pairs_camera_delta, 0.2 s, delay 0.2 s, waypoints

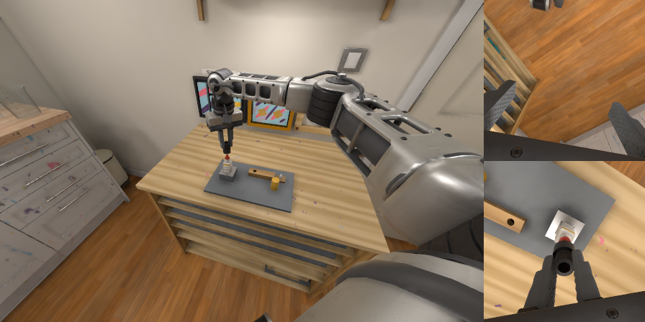R -56 -63 588, 0 76 65, -91 27 -31, 20. L -363 161 157, 0 76 65, -89 30 -34, 110. Base. Head -27 41. Camera 516, 0 -76 -65

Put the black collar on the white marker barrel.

R: position x=+0 y=+15 z=+13 rotation rx=+0.0 ry=-0.3 rz=-0.1 grip=-20 | L: position x=+0 y=+0 z=+0 | base forward=+0 left=+0 turn_left=+0.0 | head pan=+0.5 tilt=+0.0
